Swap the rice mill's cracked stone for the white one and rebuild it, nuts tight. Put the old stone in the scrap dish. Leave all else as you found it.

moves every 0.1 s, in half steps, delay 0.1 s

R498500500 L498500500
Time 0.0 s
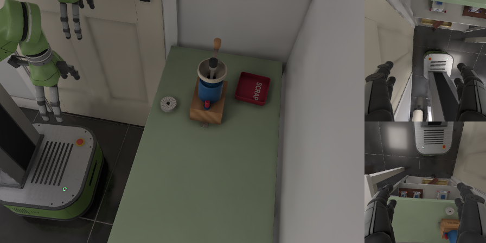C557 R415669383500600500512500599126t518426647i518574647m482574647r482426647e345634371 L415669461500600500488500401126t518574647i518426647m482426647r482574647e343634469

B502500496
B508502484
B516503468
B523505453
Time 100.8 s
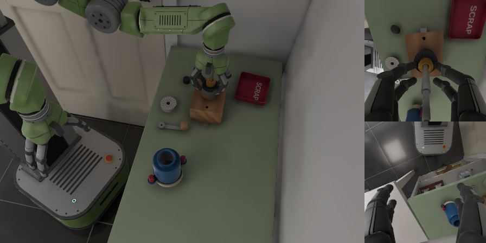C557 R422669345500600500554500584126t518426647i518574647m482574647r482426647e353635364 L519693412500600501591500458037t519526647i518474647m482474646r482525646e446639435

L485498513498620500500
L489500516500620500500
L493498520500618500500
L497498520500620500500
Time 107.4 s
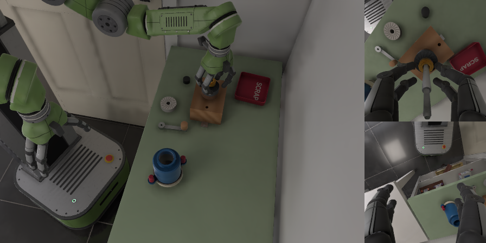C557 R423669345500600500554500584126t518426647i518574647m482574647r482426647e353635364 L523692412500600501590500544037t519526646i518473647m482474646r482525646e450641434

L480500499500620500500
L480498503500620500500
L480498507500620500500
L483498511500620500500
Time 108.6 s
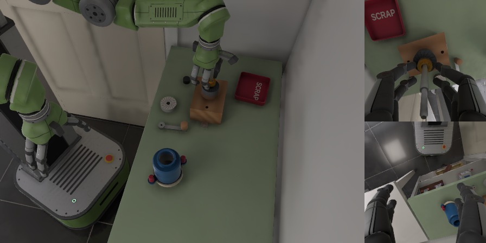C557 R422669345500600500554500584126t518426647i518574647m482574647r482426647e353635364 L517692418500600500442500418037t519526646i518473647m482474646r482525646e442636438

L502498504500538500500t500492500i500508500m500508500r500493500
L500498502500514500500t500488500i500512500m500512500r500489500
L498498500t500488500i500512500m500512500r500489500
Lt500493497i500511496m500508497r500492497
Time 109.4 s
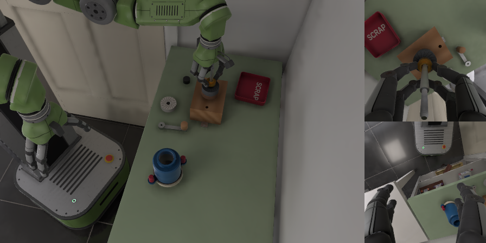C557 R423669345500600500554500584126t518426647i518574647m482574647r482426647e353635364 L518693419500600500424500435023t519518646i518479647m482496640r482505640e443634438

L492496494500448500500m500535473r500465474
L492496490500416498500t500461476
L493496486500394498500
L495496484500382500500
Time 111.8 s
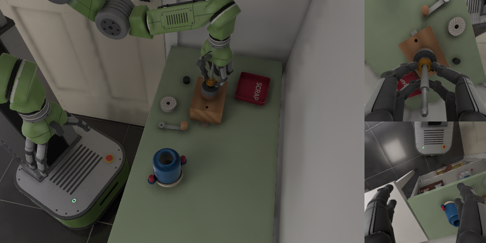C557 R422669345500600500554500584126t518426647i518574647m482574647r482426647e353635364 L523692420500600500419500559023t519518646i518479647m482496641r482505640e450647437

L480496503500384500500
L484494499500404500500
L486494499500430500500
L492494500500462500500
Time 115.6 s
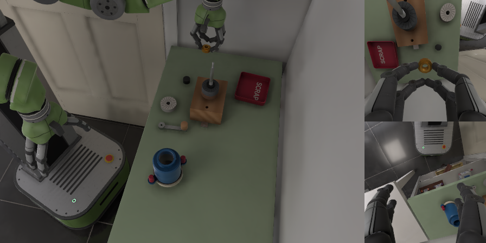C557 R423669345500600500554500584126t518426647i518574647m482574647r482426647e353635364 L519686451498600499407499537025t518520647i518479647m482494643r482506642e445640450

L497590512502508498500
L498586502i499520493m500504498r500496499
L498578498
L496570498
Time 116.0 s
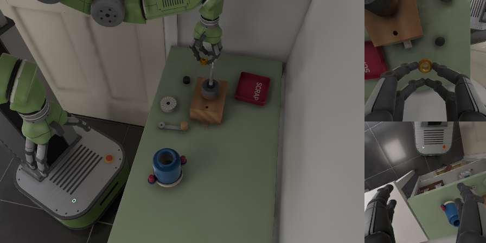C557 R423669345500600500554500584126t518426647i518574647m482574647r482426647e353635364 L519707454498600499411499545025t518520647i518479647m482494643r482506642e443648451

L498560498
L498552498
L498536498
L496522500t501489496i499516495m500503499r500497499
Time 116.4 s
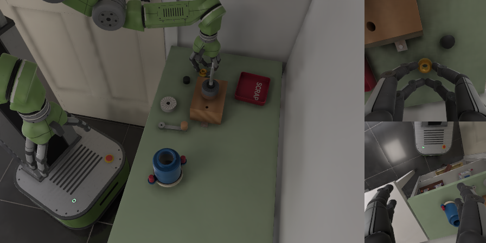C557 R423669345500600500554500584126t518426647i518574647m482574647r482426647e353635364 L519721454499600499410499545025t518519647i518479647m482494643r482506643e443651451

L498508500t500496499i500505499m500501500r500499500
Lt500501500i500499500m500499500r500501500
Lm500499500r500501500
Lt500501500i500498500m500498500r500502500e508474498
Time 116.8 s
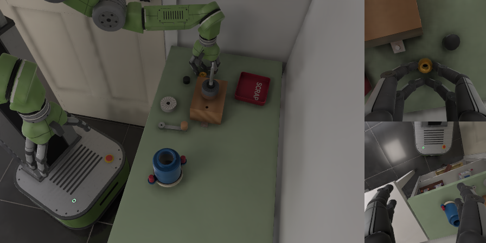C557 R422669345500600500554500584126t518426647i518574647m482574647r482426647e353635364 L519724454499600499410499544027t518521648i518478647m482493643r482507643e443651451

Lt500502500i500498500m500498500r500503500
Lt500505499i500494500m500492501r500509501
Lt500510498i500489499m500484502r500516502
Lt500506499i500489499m500484503r500515503
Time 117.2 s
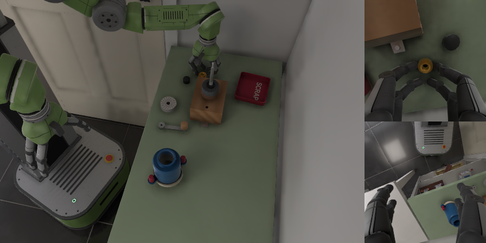C557 R423669345500600500554500584126t518426647i518574647m482574647r482426647e353635364 L519724454499600499410499544034t518525647i518475647m482488644r482513644e443651451

Lt500502500i500491499m500488502r500511502
L498496500i500498500r500506501
L498482500t500499500i500503500m500496500
L498464500t500499500i500506501r500502501
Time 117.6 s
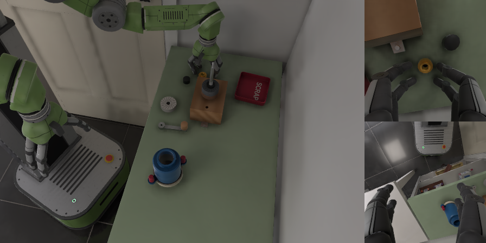C557 R423669345500600500554500584126t518426647i518574647m482574647r482426647e353635364 L519724454499600499410499544047t518529647i518466646m482474646r482526646e443651451

L498438500
L498416500t500503500i500499500m500496500r500505500
L498404498t500509500i500492500m500490501r500510500
L498400496t500512500i500488500m500488501r500513500
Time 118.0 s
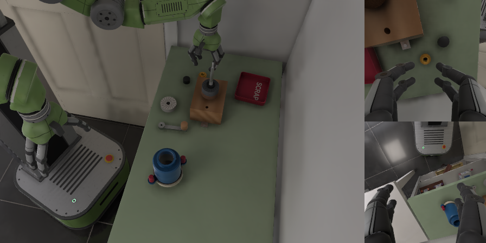C557 R423669345500600500554500584126t518426647i518574647m482574647r482426647e353635364 L519709454500600500410500544045t518530647i518470647m482470646r482530647e442650451

L499398480508502498500
L502400462516506493500r500505500
L503414442527508487500
L501434428533508483500
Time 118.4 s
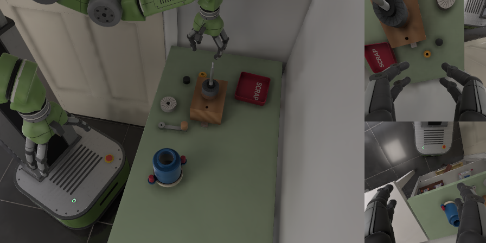C557 R423669345500600500554500584126t518426647i518574647m482574647r482426647e353635364 L520688449504600508412500547066t518541647i518459647m482460647r482541647e442645448

L502460422535510482500
L502478422533512479500
L501488424533512477500
L501490426533510477500
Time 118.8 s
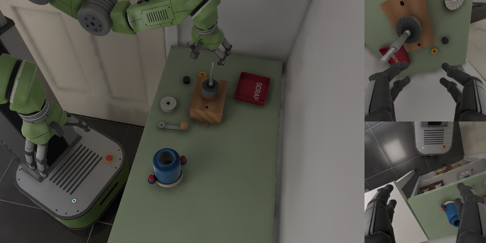C557 R422669344500600500554500584126t518426647i518574647m482574647r482426647e353635364 L521681433520593532415500553066t518541647i518459647m482459647r482541647e439644438

L501496430529508479500
L501508438525508481500
L500534462517506489500
L499556482506504494500
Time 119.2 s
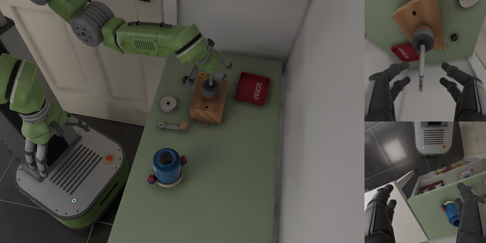C557 R422669344500600500554500584126t518426647i518574647m482574647r482426647e353635364 L522681419534580548419500558066t518541647i518459647m482459647r482541647e436646429

L498564496
L498556502
L496544502
L496532500t500497500i500503500m500503500r500497500
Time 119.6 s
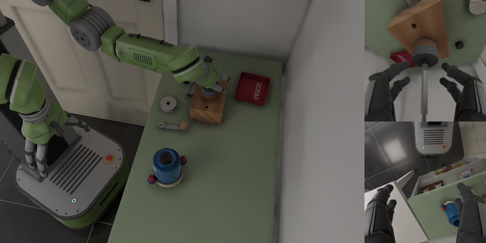C557 R422669345500600500554500584126t518426647i518574647m482574647r482426647e353635364 L522694418536579549419500559066t518541647i518459647m482459647r482541647e434650428

L498516500t500491500i500508500m500508500r500492500
Lt500488500i500512500m500512500r500488500
Lt500488500i500512500m500512500r500488500
Lt500499500i500502500m500501500r500499500
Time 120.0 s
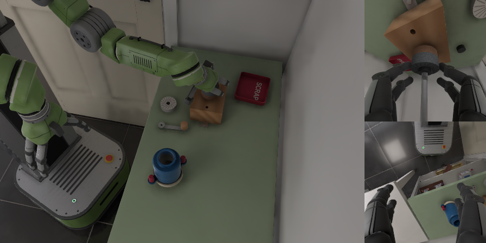C557 R422669344500600500554500584126t518426647i518574647m482574647r482426647e353635364 L522697418536579549419500559052t518533647i518465647m482468647r482532647e434651428

Lt500494498i500510498m500506498r500494498
Lt500488497i500520495m500513496r500487496
Lt500484495i500524493m500519493r500482494
Lm500514496r500487496
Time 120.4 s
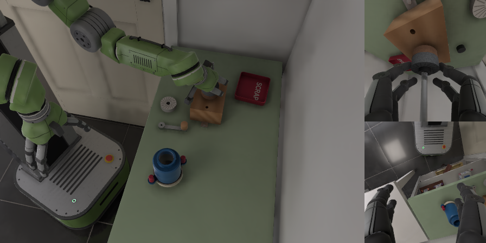C557 R422669344500600500554500584126t518426647i518574647m482574647r482426647e353635364 L522697418536579549419500559051t518533647i518466647m482479644r482521644e434651428

Lt500481495i500526493m500510497r500490497
Lm500505499r500495499
Lm500502500
L498488500
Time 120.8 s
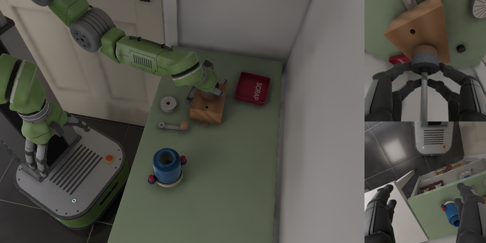C557 R422669344500600500554500584126t518426647i518574647m482574647r482426647e353635364 L522697418536579549420500559050t518532646i518466646m482491641r482510641e434651428

L498476500
L498460500
L498448502
L498438502
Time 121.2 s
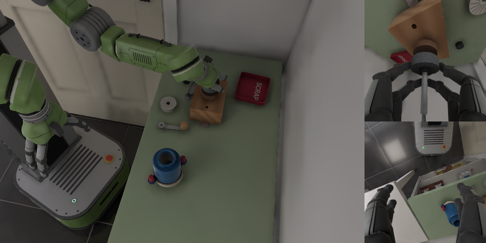C557 R422669344500600500554500584126t518426647i518574647m482574647r482426647e353635364 L522691418536579549420500560050t518532646i518466646m482491641r482509641e434650428

L498432502502498500500
L498428500
L498428500
L498428500500500500500
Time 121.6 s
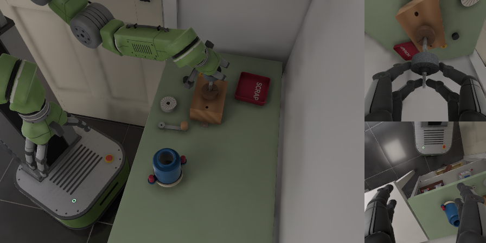C557 R422669344500600500554500584126t518426647i518574647m482574647r482426647e353635364 L522677418536579549419500559050t518532646i518466646m482491641r482509641e436646427

L498430500
L498444502
L498462502
L498482502
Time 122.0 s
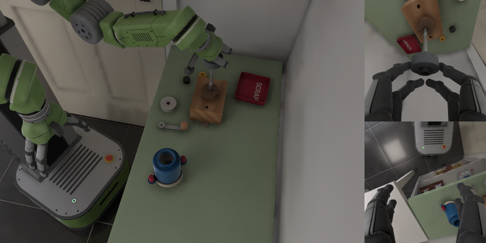C557 R422669344500600500554500584126t518426647i518574647m482574647r482426647e353635364 L522664418536579549419500559050t518532646i518466646m482491641r482509641e438641426

L500492500
hold
hold
hold
hold
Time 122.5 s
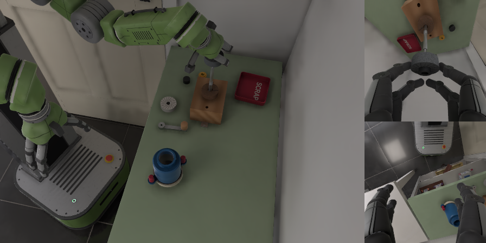C557 R422669344500600500554500584126t518426647i518574647m482574647r482426647e353635364 L522662418536579549419500559050t518532646i518466646m482491641r482509641e438640426

hold
L498486500
L498472500
L498470490500508500500
L499482476500518500500
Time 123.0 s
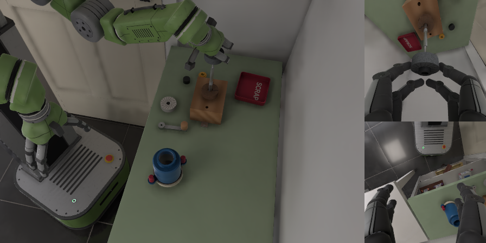C557 R422669344500600500554500584126t518426647i518574647m482574647r482426647e353635364 L522659418536579549420500560050t518532646i518466646m482491641r482509641e439638425

L500510454500532500500e484508499
L503540436500546500500e472522501
L504558422500558500500e466534504
L504564414500564498500
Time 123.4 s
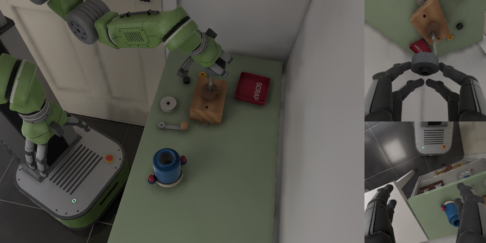C557 R422669344500600500554500584126t518426647i518574647m482574647r482426647e353635364 L523663407548579538439499579050t518532646i518466646m482491641r482509641e436640425

L504564410498564498500
L504566412498564500500
L504570416498562500500
L502576422498556500500
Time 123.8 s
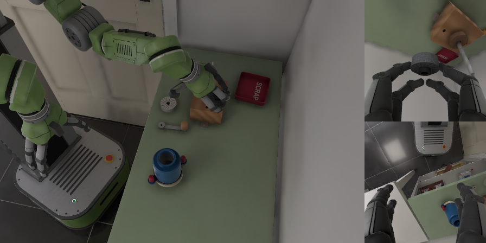C557 R422669344500600500554500584126t518426647i518574647m482574647r482426647e353635364 L525678387560579513481499598050t518532646i518466646m482491641r482509641e430647426

L501586438498544500500
L500594458498532500500
L499594478498518500500
L498590494498508498500
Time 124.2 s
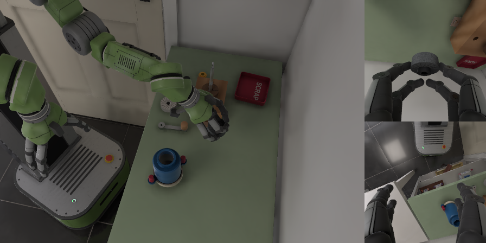C557 R422669344500600500554500584126t518426647i518574647m482574647r482426647e353635364 L526697375560580495509499600050t518532646i518466646m482491641r482509641e429652426

L498580500
L496572502498502500500
L498560502
L498550502
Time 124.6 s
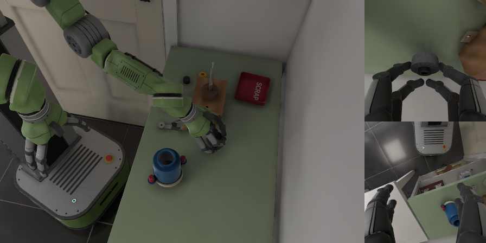C557 R422669344500600500554500584126t518426647i518574647m482574647r482426647e353635364 L526714374561579493511499599050t518532646i518466646m482491641r482509641e428655427

L498536502
L498522502t500486497i500520496
L498508502t500495499i500507499
L498500500t500501500i500499500m500499500
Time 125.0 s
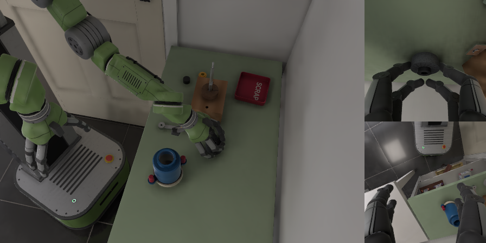C557 R422669344500600500554500584126t518426647i518574647m482574647r482426647e353635364 L526721374561579493512500599050t518532646i518466647m482491641r482509641e429656426

Lt500501500i500499500m500498500r500502500
Lt500502500i500499500m500497500r500503500
L498500502t500502500i500498500
L498500502500498500500t500505500i500495500m500491502r500509502
Lt500510500i500490500m500477504r500523505
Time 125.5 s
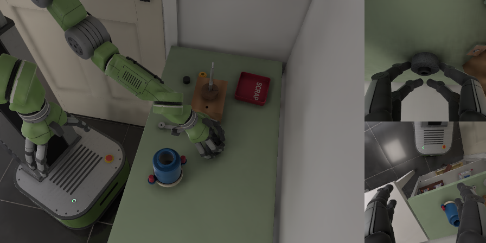C557 R422669344500600500554500584126t518426647i518574647m482574647r482426647e353635364 L526721374561579493512500599055t518535647i518464647m482488641r482511641e429656426

Lt500507500m500475505r500525505
Lt500502500i500496500m500480503r500520503
Li500501500r500511501
L498496502t500498500i500503500m500495501
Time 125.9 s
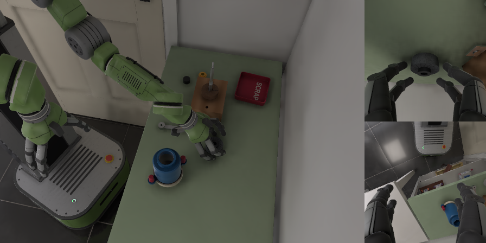C557 R422669344500600500554500584126t518426647i518574647m482574647r482426647e353635364 L526721374561579494511500599072t518543647i518455647m482464646r482535646e429656426

L490486502i500503500
L480472503m500498500
L464452506r500501501
L453436516500494500500i500501500
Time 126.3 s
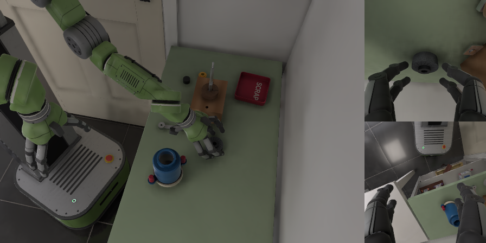C557 R423669344500600500554500584126t518426647i518574647m482574647r482426647e353635364 L524718374561579494511500599068t518541647i518458647m482459647r482540646e427656427

L460432536500474500500r500501500
L473436557500454500500
L492446580500434500500
L506452598502416500500
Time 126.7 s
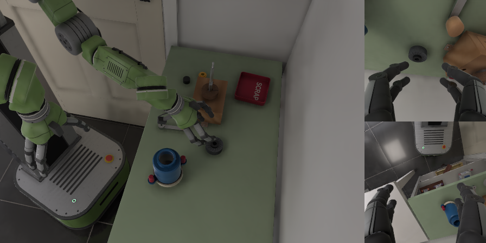C557 R422669345500600500554500584126t518426647i518574647m482574647r482426647e353635364 L516705382561579504494500600067t518541647i518458647m482459647r482541647e421657431

L513458605502410500500
L513464605500412500500
L516482595502428500500
L517500577502448500500
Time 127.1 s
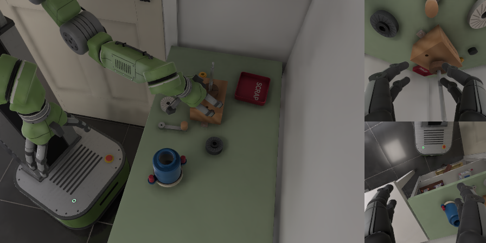C557 R423669344500600500554500584126t518426647i518574647m482574647r482426647e353635364 L517696404548579538437501578067t518541647i518459647m482459647r482541646e427653428

L516516553502470500500
L515524533
L513524521
L509522514t500497500i500503500m500503500r500497500
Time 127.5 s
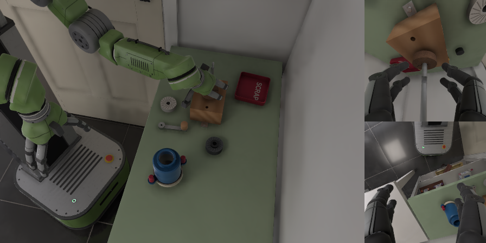C557 R422669345500600500554500584126t518426647i518574647m482574647r482426647e353635364 L521699417536579549420500560067t518541647i518458647m482459647r482541646e433652428

L504512510t500492500i500508500m500508500r500492500
Lt500488500i500512500m500512500r500488500
L498498500500498500500t500488500i500512500m500512500r500488500
Lt500496500i500502500m500504500r500496500
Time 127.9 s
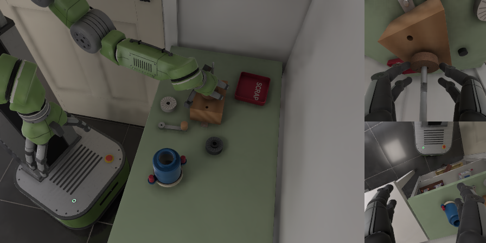C557 R422669344500600500554500584126t518426647i518574647m482574647r482426647e353635364 L522702419537579549420500560054t518534647i518464647m482465647r482535646e434652429

Lt500495499i500510498m500505499r500495499
Lt500489496i500519495m500512496r500488496
Lt500485495i500525493m500518494r500483494
Lm500514496r500487496
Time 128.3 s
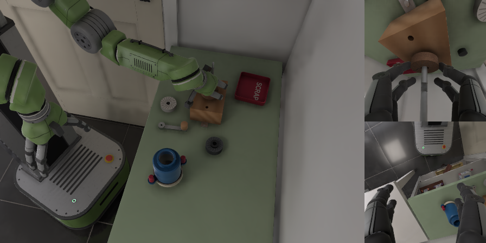C557 R422669344500600500554500584126t518426647i518574647m482574647r482426647e353635364 L522702418536579550419499559051t518532647i518465647m482475645r482525645e434652428

Lt500481495i500527493m500510497r500490497
Lm500505499r500495499
L498496502t500482496r500497500
L498486502
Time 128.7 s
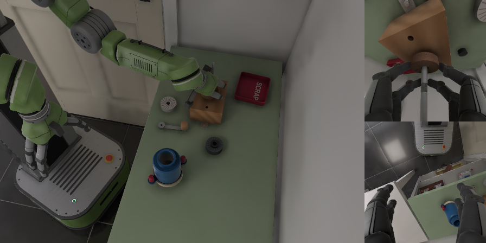C557 R422669344500600500554500584126t518426647i518574647m482574647r482426647e353635364 L522702419536579550419499559050t518532646i518466646m482490641r482511641e434652428

L498472500
L498454500
L498440500
L498430500e504478498
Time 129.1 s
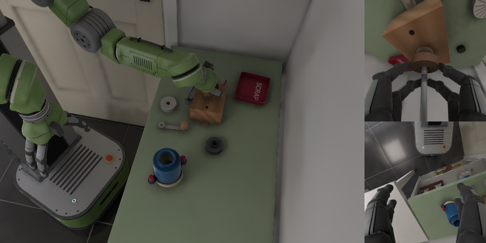C557 R423669344500600500554500584126t518426647i518574647m482574647r482426647e353635364 L522697419536579550420500559050t518532647i518466647m482491641r482510641e434651428

L498424502e506472496
L498420500
L498420500
L500420500
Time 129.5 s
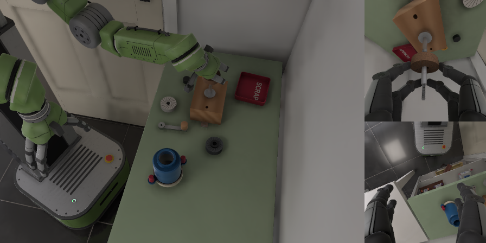C557 R423669345500600500554500584126t518426647i518574647m482574647r482426647e353634364 L522681419536579549420500559050t518532647i518466647m482491641r482510641e435646428

L500424502
L498440502
L498458502
L498476500
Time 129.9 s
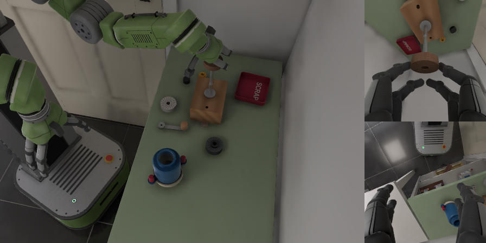C557 R422669344500600500554500584126t518426647i518574647m482574647r482426647e353634364 L522665419536579549420500559050t518532647i518466647m482491641r482510641e437641426

hold
hold
hold
hold
hold
